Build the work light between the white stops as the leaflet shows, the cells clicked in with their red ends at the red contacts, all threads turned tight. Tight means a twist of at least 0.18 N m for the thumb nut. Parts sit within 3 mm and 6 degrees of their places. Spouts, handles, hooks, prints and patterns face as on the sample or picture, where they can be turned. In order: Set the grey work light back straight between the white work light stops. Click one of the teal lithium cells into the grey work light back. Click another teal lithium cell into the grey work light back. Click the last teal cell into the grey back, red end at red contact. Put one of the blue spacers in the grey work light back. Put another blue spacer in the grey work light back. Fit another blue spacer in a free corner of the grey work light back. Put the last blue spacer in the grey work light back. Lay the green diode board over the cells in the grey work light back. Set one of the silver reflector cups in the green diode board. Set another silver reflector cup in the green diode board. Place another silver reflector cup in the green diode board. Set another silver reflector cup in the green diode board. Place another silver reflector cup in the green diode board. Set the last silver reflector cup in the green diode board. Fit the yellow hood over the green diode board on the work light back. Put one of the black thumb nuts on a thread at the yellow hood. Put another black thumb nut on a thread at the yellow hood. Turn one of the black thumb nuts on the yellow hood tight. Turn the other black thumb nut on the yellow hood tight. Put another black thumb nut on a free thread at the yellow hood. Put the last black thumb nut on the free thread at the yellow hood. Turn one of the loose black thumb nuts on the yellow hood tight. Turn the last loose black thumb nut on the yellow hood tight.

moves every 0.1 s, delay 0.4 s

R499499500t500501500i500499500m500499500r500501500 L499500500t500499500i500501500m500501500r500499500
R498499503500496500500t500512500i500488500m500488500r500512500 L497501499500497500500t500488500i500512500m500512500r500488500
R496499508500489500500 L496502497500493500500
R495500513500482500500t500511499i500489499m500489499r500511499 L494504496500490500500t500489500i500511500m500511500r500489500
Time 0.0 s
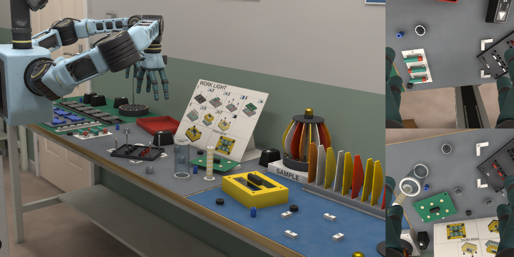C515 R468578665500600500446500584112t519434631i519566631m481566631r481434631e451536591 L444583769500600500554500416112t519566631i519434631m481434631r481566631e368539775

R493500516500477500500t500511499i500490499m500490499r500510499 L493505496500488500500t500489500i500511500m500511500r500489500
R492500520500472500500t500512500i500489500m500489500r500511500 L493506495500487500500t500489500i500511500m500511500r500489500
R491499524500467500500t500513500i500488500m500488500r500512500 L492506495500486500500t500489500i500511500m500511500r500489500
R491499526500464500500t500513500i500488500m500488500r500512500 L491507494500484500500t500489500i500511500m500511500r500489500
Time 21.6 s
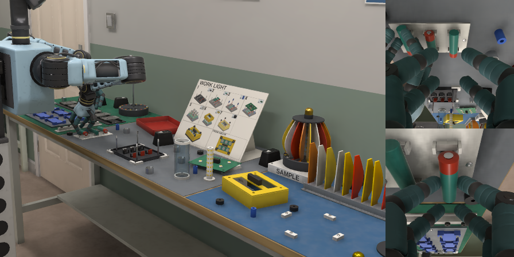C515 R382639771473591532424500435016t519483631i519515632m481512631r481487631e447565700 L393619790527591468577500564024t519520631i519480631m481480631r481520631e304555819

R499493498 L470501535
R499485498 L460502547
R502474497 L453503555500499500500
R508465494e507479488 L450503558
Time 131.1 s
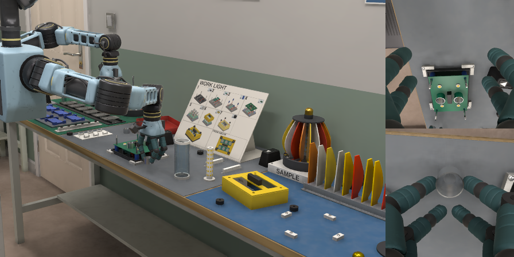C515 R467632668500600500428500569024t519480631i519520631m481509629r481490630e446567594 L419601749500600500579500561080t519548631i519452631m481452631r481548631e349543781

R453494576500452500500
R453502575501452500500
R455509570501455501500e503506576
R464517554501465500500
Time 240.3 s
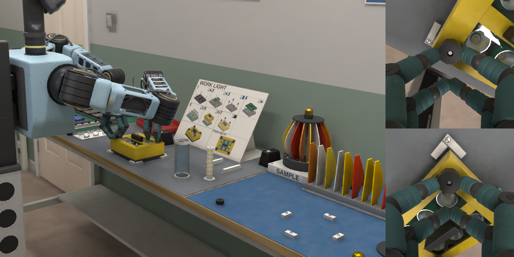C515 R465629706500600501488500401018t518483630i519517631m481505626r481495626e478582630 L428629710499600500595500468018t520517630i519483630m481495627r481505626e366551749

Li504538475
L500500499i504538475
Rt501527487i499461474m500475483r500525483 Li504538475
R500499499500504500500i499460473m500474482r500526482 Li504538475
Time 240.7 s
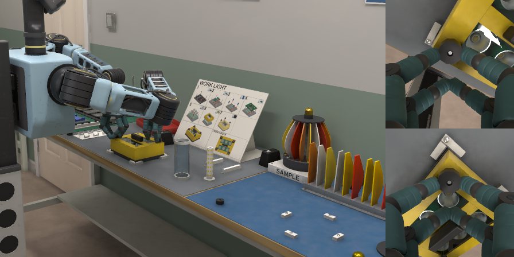C515 R465629706500600500485500401018t518483630i519517631m481505626r481495626e478582631 L428629711499600500595500469018t520517630i519483630m481495627r481505626e366551749

R500499500500508500500 Li504538475
R500500501500511500500 Li504538475
R500500501501512500500 Li505538475
R500499500501511500500 Li505538475
R499499499500497500500 L500500499500500500500i505538475
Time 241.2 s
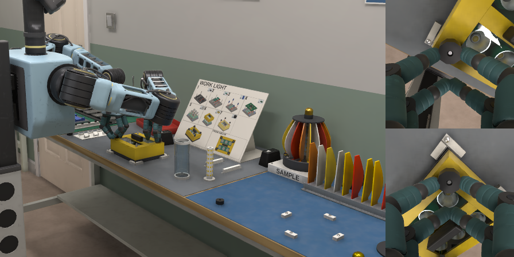C515 R465629706500600500486500401018t518483630i519516631m481505626r481495626e478582631 L428629711499600500595500469018t519517630i519483630m481495627r481505626e366551749

Li505538475
Li505538475
Li505538475
R500500499 Li505538475
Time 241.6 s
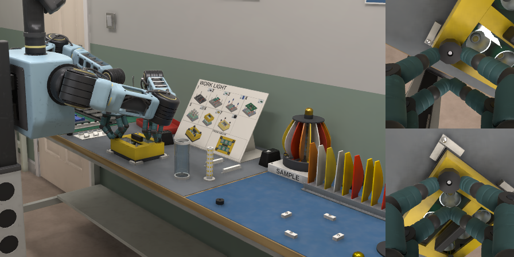C515 R465629706499600501475500403017t518483630i519516631m481505626r481495626e477583631 L428629711499600500595500469018t519517630i519483630m481495627r481505626e366551749

R500500499500501500500t500517493i499473486m500483490r500517490 Lt499484494i503525488m500515491r500485491
Rt500503499i500495498m500497498r500503498 Lt500497499i501505499m500503499r500497499
Rt500498500i500502500m500502500r500498500 Lt500502500i500498500m500498500r500502500
Rt500496500i500503500m500503500r500497500 Lt500504500i500497500m500497500r500503500
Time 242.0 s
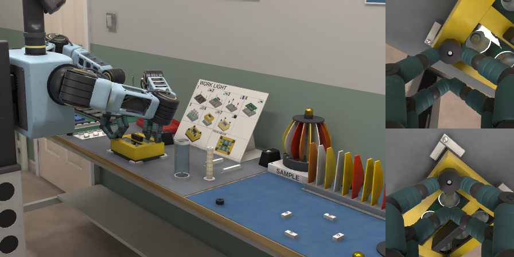C515 R465629706499600500480500402018t518483630i519517631m481505626r481495626e477582631 L428629710499600500595500470019t519517630i519483631m481495627r481505626e366551749

Rt501493500i500506500m500510501r500490501 Lt500507500i500494500m500489501r500510501
Rt501493501i500507500m500513503r500487503 L499499499t499508501i500493500m500487503r500513503
R499496499t501497501i500505500m500513503r500487503 L499496499t499503500i500495500m500487503r500513503
R499489499t500500501i500502500m500510503r500490503 L499488499i500498500m500491503r500510503
R501480495 L494482505500501499500t500499500m500494502
R506470484501498500500m500504501r500496501 L480482518500505500500m500496501r500504501
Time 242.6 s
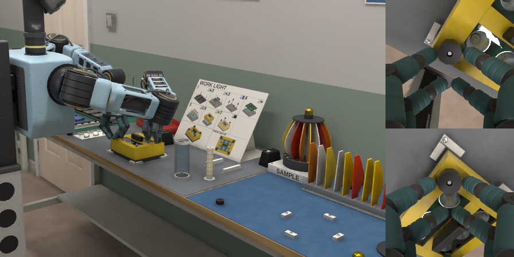C515 R465629706499600500480500402029t518477630i519522631m481512627r481488627e477582631 L428629711499600499595500469029t520523630i519478631m481488628r481512628e366551749

R513463470500497500500e520478475 L464486534500509500500
R520459455500495500500e527469461 L450491548500513500500
R526459443500494500500e529464447 L441496557501515500500m500499500
R529462434499493500500e526465437 L437499561501516500500
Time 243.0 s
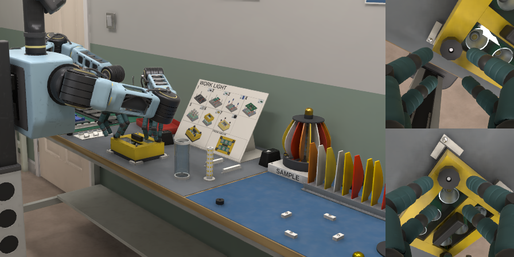C515 R465625705499600500480500402034t519475631i519525631m481523631r481477631e478581631 L427625711500600499595500468034t519525631i519475631m481477631r481523631e364550749

R531467429499493501500 L436500562501516501500
R532475426499493501500 L436500563501517501500
R534483425499492501500 L435500563501517501500
R535491423499492500500 L435500564501517501500
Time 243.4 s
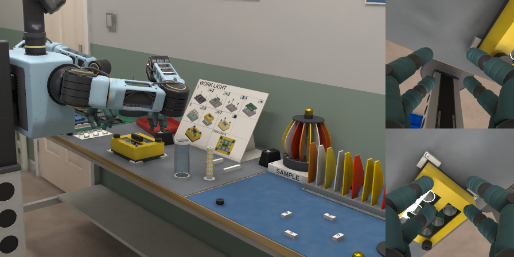C515 R473612692500600501485501401034t519475631i519525631m481524631r481476631e486573620 L411622727501600499589499455034t519525631i519475631m481475631r481525631e343551752

R535496422499492500500 L435503563501516501500
R535499422498492500500 L437512561501515501500
R535501422498492500500 L445522553501513502500
R535503422499492500500 L460531538501510502500
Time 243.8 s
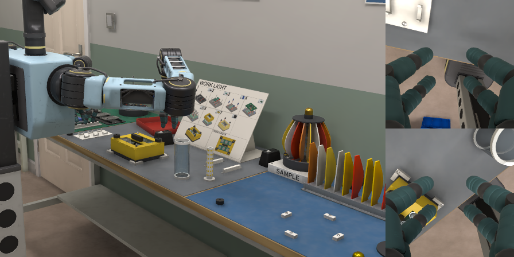C515 R484604669500600502493501400034t519475631i519525631m481524631r481476631e492567597 L390622747501600499579498439034t519525631i519475631m481475631r481525631e316560745

R535509423499492500500 L476531523
R534519425499492500500 L488522510
R532530429499492500500
R530541435499493500500
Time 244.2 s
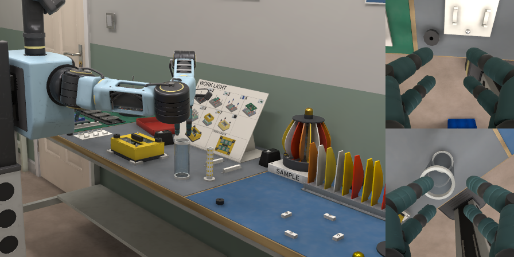C515 R496604644500600501502501400034t519475631i519525631m481524631r481476631e488566572 L371627766501600499569499427034t519525631i519475631m481475631r481525631e301566735

R527549440499494499500
R525553444499495499500 L500500500
R522551448500495499500
R518543457500496499500
